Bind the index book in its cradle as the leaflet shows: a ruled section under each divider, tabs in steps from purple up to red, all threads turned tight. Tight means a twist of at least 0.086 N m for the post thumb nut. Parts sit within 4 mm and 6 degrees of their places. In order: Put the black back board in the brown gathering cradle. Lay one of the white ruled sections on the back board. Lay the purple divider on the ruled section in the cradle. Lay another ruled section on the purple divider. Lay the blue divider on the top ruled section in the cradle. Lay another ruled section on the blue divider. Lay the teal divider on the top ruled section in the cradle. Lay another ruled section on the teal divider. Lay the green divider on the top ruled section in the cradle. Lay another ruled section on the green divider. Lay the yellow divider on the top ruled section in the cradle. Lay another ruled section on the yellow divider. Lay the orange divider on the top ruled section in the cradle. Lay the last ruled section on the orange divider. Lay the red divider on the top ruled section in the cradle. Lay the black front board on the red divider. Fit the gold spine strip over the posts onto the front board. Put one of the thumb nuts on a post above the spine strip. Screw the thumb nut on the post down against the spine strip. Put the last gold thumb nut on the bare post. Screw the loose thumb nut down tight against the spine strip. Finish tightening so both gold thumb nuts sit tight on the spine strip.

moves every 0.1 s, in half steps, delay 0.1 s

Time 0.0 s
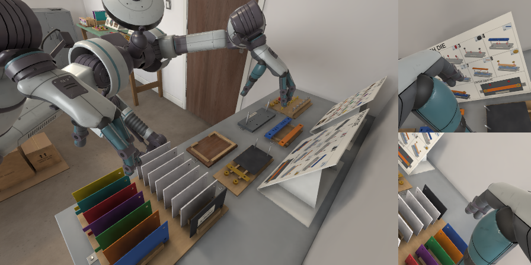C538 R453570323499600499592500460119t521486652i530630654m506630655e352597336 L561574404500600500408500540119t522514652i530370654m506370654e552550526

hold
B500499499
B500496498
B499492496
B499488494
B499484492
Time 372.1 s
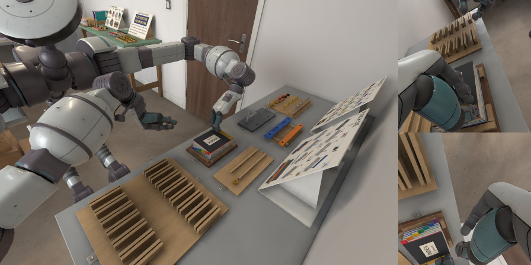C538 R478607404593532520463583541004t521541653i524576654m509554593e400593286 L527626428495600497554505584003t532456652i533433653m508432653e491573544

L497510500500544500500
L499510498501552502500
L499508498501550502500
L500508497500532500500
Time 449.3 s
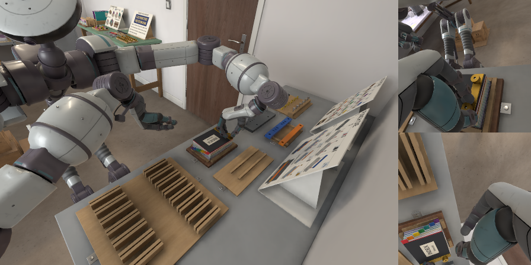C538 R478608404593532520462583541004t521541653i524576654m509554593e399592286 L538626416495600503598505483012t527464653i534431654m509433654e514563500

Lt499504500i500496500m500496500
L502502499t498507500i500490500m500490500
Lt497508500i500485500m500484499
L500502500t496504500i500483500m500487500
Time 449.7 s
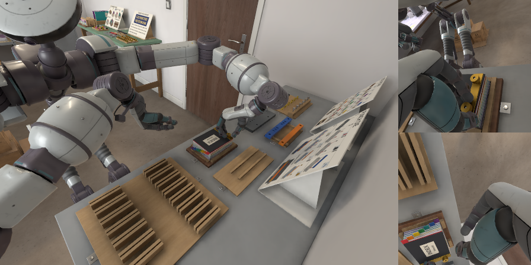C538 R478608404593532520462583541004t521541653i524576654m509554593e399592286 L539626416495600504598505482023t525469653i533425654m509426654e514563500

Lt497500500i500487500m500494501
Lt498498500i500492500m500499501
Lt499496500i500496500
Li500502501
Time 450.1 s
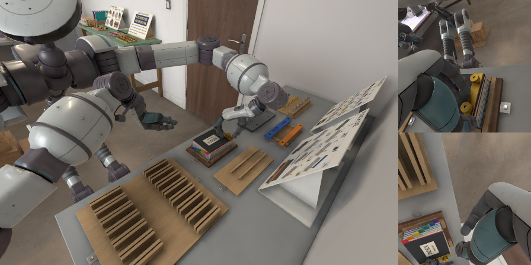C538 R478608404593532520462583541004t521541653i524576654m509554593e399592286 L539627416495600503598505482036t522470654i533409654m509416655e514563500

hold
L500498500
Li500506500
Lt500495499i500503499m500503499
Lt500489497i500505498m499505498
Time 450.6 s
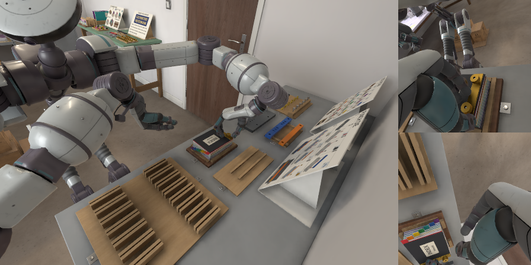C538 R478608404593532520462583541004t521541653i524576654m509554593e399592286 L539626416495600503598505482032t522468653i533414655m509417655e514563500

Lt499500500i500502500m499500500
Lm500498501
Lt499505501
Re505506497 L500498500e501510502
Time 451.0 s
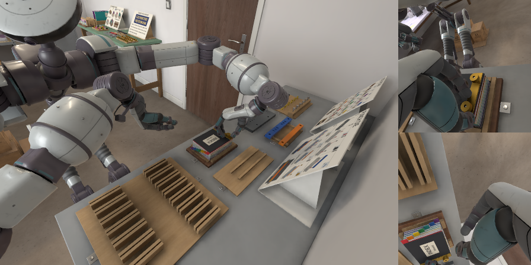C538 R478608404593532520462583541004t521541653i524576654m509554593e399592286 L539626416495600503598505482028t521466653i533417655m509418654e514563500

L500490500e500504503
L500482500499500498500e497498507
L500462500497500495500t501500500e495488511
L498458501495500493500e495488511
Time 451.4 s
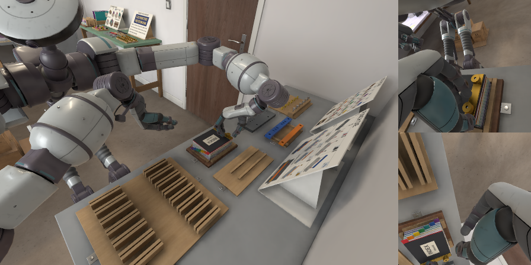C538 R478608404593532520462583541004t521541653i524576654m509554593e400592286 L539623416496600503598504482030t521468653i533417655m509417655e514562501

L500462500t500499500e494486512
L501476502498500497500
L503488500
hold
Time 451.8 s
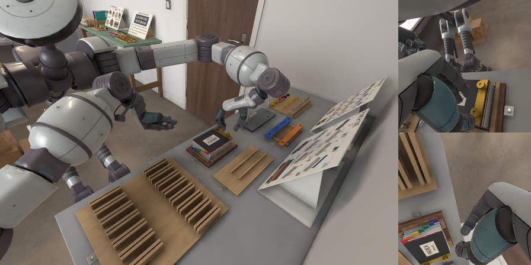C538 R478608404593532520462583541004t521541653i524576654m509554593e399592286 L539616416500600500598500482030t521467653i533417655m509417655e513560503

hold
hold
Lt500502500i500497500m500500499
Lt500511502i499486503m499510493
Lt500525502i497470502m498526471
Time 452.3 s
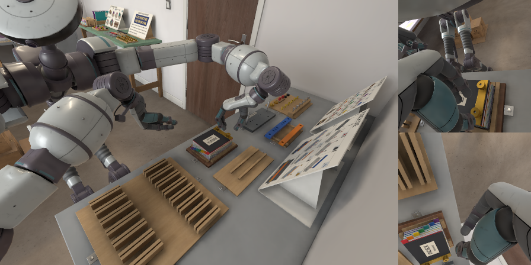C538 R478608404593532520462583541004t521541653i524576654m509554593e399592286 L539616416500600500598500482033t521470654i533413656m509419653e513560503

Lt500539500i493466500m499527452
Lt501533498i490469496m500516451
Li493482496m501501470
Lt500511497i495491497m501500486
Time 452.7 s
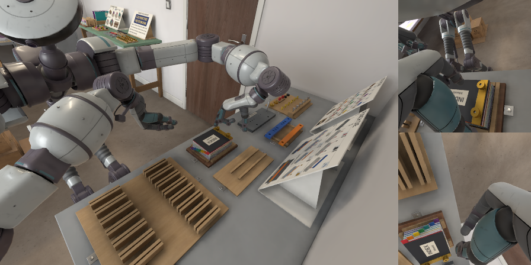C538 R478608404593532520462583541004t521541653i524576654m509554593e399592286 L539616416500600500598500482079t522509653i524374654m508445598e513560503

hold
hold
L500498500500458500500t500494501i499503501m500500499
L500498500500416500500t500489502i499506502e478510562
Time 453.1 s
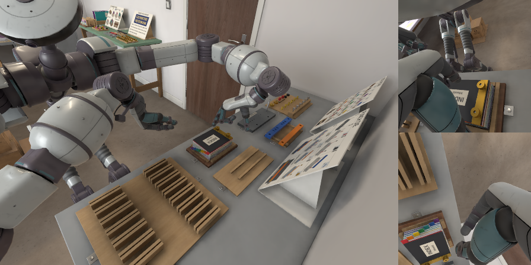C538 R478608404593532520462583541004t521541653i524576654m509554593e399592286 L539616416500600500599500486085t521514652i522371653m508446594e513560503

L500498503498400501500t500487501i500509501
L500496503497398500500t500488500i500510501e460514592
L501496502497398500500t500489500i500510500
L500496500497400500500t500490500i500510500
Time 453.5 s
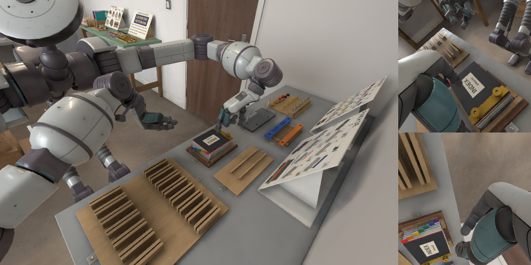C538 R478607404593532520462583541004t521541653i524576654m509554593e400592286 L539616416500600502577498564062t522497653i521384655m508445593e505564523

L498496501494402499500t500489500i500511500
L500496503494404499500t500489500i500511500e442520585
L500496503496408498500t500489500i500511500
L500496500496414498500t500490500i500511500
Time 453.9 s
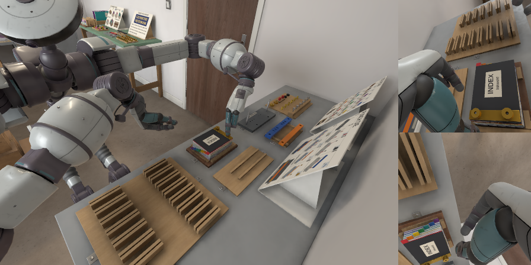C538 R478607404593532520462583541004t521541653i524576654m509554593e399592286 L539615416499600502516498599042t522484653i521398655m508445593e495568539

L499496498496420498500t500491500i501511500
L499496498496424498500t500492500i501511500
L500498500498424497500t500501500i500502500
L500498500498424497500t500503500i500501500
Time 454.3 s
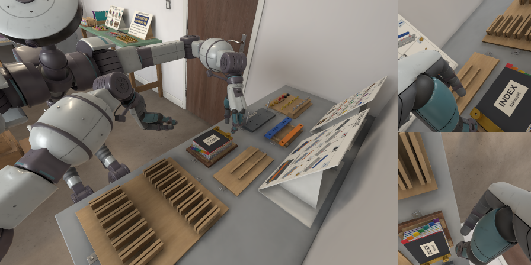C538 R478608404593532520462583541004t521541653i524576654m509554593e399592286 L539615416499600501458499591027t522475653i522409655m508445593e489571546

L500496500499424498500t499500500i500502500
L500498503496428501500t500496500i500505500
L501500509479442508500t500495500
L505504518462458515500t500497500
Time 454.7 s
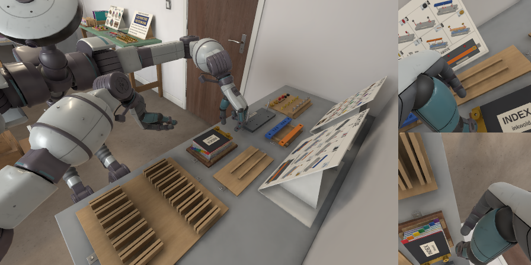C538 R478608404593532520462583541004t521541653i524576654m509554593e400592286 L539614416497600493419501559025t521474653i522412655m508445593e488572547

L507508527455466520500t501491498i501509498m500500497
L504508527452468519500t500499500i500501500m500500499
L502510523452468519500t500497500i500503500
L502510520452468519500t499502501i499496501m500500502
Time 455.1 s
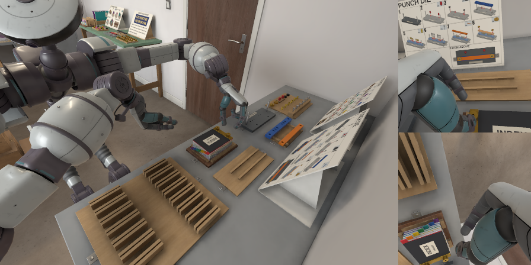C538 R478608404593532520462583541004t521541653i524576654m509554593e400592286 L540616420489590458406505535019t522470653i523415655m508445592e476579559

L503512522452466519500m500500501
L501514522454470518500t500501500
L500522514465484513500i500499500
L500530507475494506500
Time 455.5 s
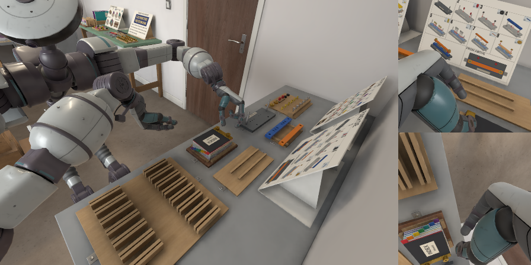C538 R478607404593532520462583541004t521541653i524576654m509554593e400592286 L540618423490570430401500515021t521471653i522413655m508446593e464583567

L502530503482498503500
L502524503487500502500e487512506
L501514502491500501500
L498506501496500501500
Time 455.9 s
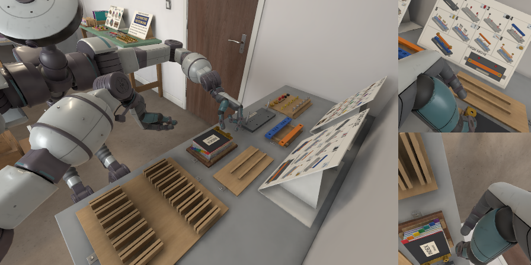C538 R478608404593532520462583541004t521541653i524576654m509554593e400592286 L540623423489563423401500514021t521471653i522413655m508446593e462584568

L498502501
L500502500
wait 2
L499502498t500498500i500503500
L498504494t500497499i500503499
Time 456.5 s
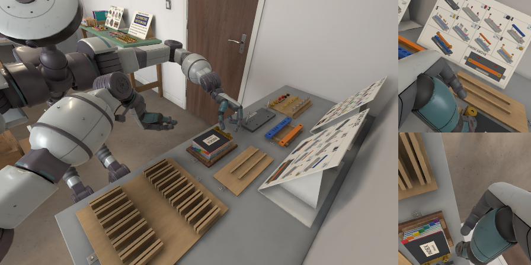C538 R478608404593532520462583541004t521541653i524576654m509554593e400592286 L540623423489562422401500514021t521471653i522413655m508446593e462585568

L497508490t501490498i501510498m500500497
L497512485500498500500t500498500i500501500m500500501
L496514483t500495499i501505499m500500499
L496512483t499504501i499496501m500500502
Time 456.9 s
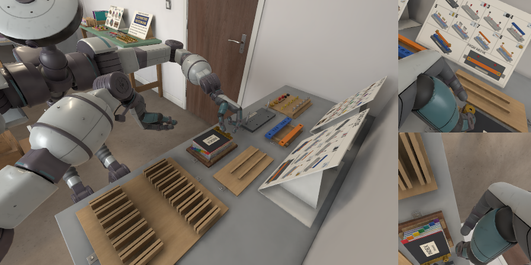C538 R478608404593532520462583541004t521541653i524576654m509554593e400592286 L539625421489562422401500513012t522465652i523419654m509446592e464584567

L496510488
L498506494
hold
L499500498
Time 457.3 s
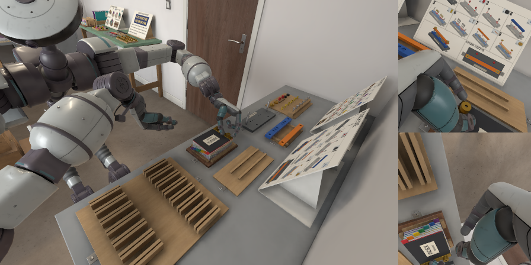C538 R478608404593532520462583541004t521541653i524576654m509554593e400592286 L539627418489562422401500513016t521468653i523416655m509446593e465584566

Lt500498500i500501500
Lt500495500i500505500
hold
Lt500496500i500505500
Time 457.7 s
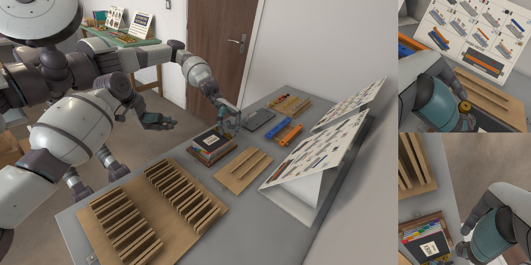C538 R478608404593532520462583541004t521541653i524576654m509554593e400592286 L539627418489562422401500513013t521465653i523418655m509446593e465584566

Lt500497500i500500499
Lt500497500i500500499
Lt500497500i500499500
Lt500497500i500499500
Lt500496500
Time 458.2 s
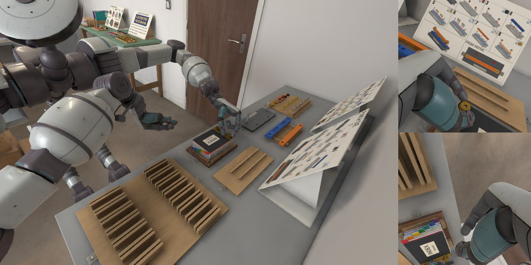C538 R478608404593532520462583541004t521541653i524576654m509554593e400592286 L539627418489562422401500513008t521461653i523418655m509446593e465584566

Lt500499500
Lt500497499i500505499m500500499
Lt501490496i502513497m500500496
Lt502482494i503519495
Lt501485495i502514496m500500496
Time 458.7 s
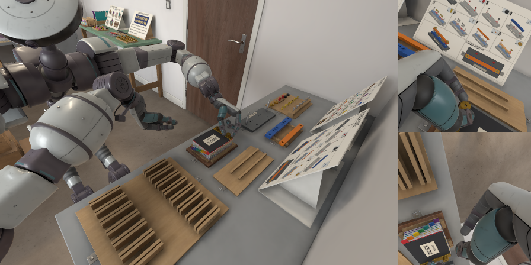C538 R478608404593532520462583541004t521541653i524576654m509554593e400592286 L539627418489562422401500513003t522457652i524423654m509445590e465584566

Lt501485495i502514496m500500496
Lt501483495i502514496m500500496
Lt502482494i503515495m500500496
Lt502481494i503516495m500500496
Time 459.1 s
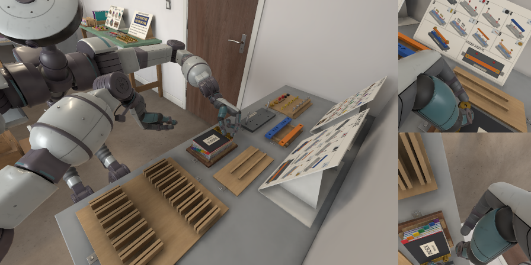C538 R478608404593532520462583541004t521541653i524576654m509554593e400592286 L539627418489562422401500513002t522457652i524424654m509445585e465584566

hold
Lm500500496
hold
hold
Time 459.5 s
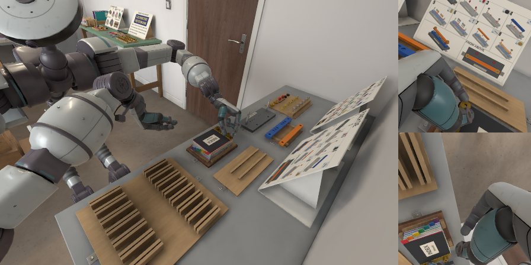C538 R478608404593532520462583541004t521541653i524576654m509554593e400592286 L539627418490562422401500513002t522457652i524424654m509445581e465584566

L503500500500512500500i502517494m500499498
L504502499500524500500
Re499500498 L506502498500530500500e516476491
L506500498500530500500
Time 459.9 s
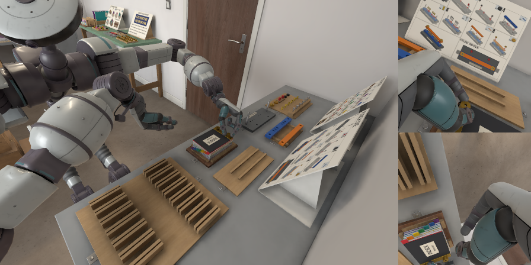C538 R478608404593532520462583541004t521541653i524576654m509554593e400592286 L539627418479562424404500527003t522457653i524424654m509444579e467581565

L506500498500528500500
L505500497500530500500
L505500497498534501500
L503500498498526501500
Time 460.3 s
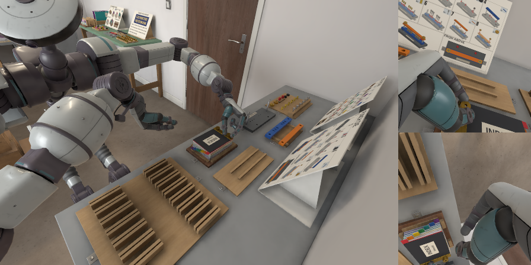C538 R478608404593532520462583541004t521541653i524576654m509554593e400592286 L540627418463562431412500548003t523458653i524424654m509444579e472580562

hold
L497498500
hold
Lt499479492i503518494
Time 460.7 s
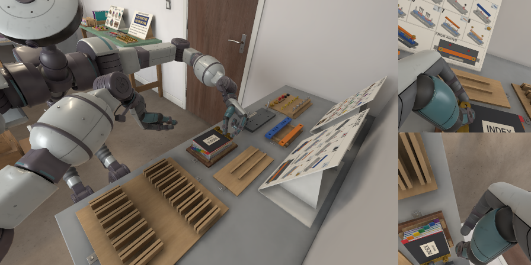C538 R478608404593532520462583541004t521541653i524576654m509554593e400592286 L540627418459561432414500551003t524458653i524424654m509444579e473580561

Lt500475490i504522492
Lt500474490i504523492
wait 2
L502500499500518500500
L503500498500532500500
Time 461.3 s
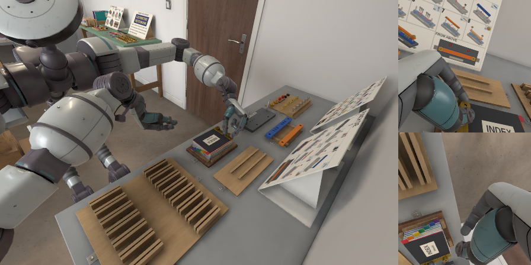C538 R478608404593532520462583541004t521541653i524576654m509554593e400592286 L539627418458561433415500553002t523457653i524423654m509444579e475580560

L505500494500538500500
L505500494500540500500
L504500495500540500500
L503500493500536500500
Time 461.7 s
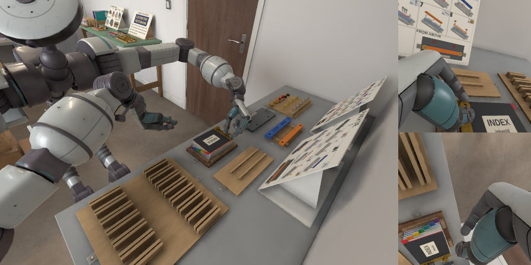C538 R478608404593532520462583541004t521541653i524576654m509554593e400592286 L540627418442561447433500574002t523456652i524423654m509444579e484578551

L501500494500522500500t499476491i504524491
hold
L499500498502502499500
hold
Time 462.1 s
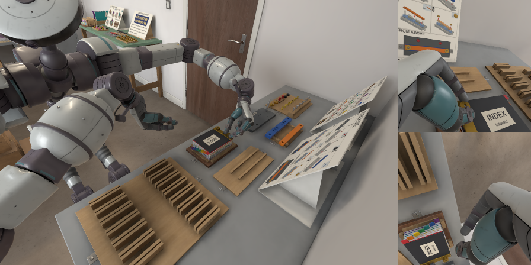C538 R478608404593532520462583541004t521541653i524576654m509554593e400592286 L540627418435561455443500582002t523457653i524424654m509444579e488577548

hold
L500502497500516500500
L501502494500532500500
L501502492500538500500
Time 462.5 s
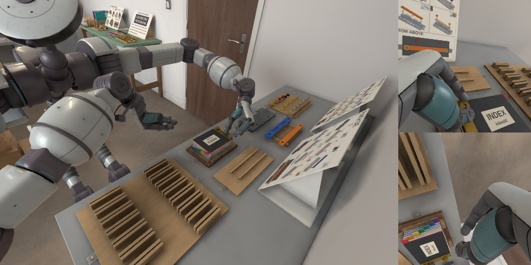C538 R478607404593532520462583541004t521541653i524576654m509554593e400592286 L540627418432562460450500586002t523456653i524424654m509444579e492576543

L503500493500536500500e544484444
L502500496500522500500
hold
hold
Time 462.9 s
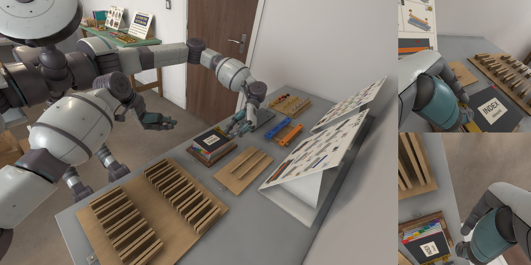C538 R477607404593532520463583541004t521541653i524576654m509554593e400592286 L539626417425561474468501595000t523454652i525435651m509444579e497574536

Lt501478491
Li502512495
Li502511496
L510504500t500487495i501504498m500500502
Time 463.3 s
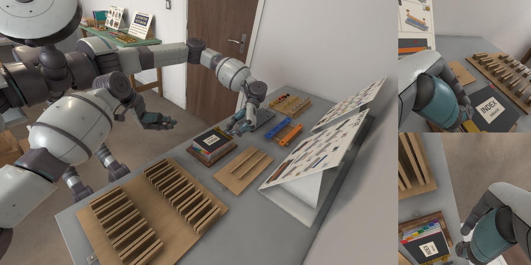C538 R477607404593532520463583541004t521541653i524576654m509554593e400592286 L539626417425561475469501595000t524452651i526436650m509444579e498574536

L510502500t498503500i498491503m500500505
L507500500t498515502i497481504m500503510
L507498500502494499500t497517502i496480504m500501511
L506500505502476499500t498515501i497480503
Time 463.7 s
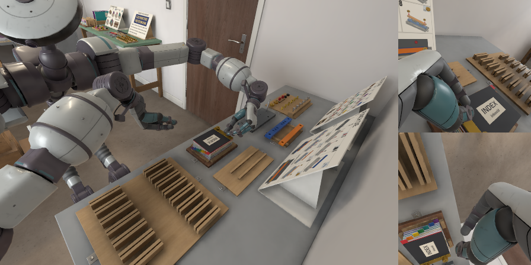C538 R478608404593532520462583541004t521541653i524576654m509554593e400592286 L540625417425561474468500595003t523459652i524426653m509446586e497574536

L504498512500456500500t499506500i499492501
L499494520500446500500t500501500i500499500m500500502
L497494520500442500500i500502500
L497496517500442500500i500503500
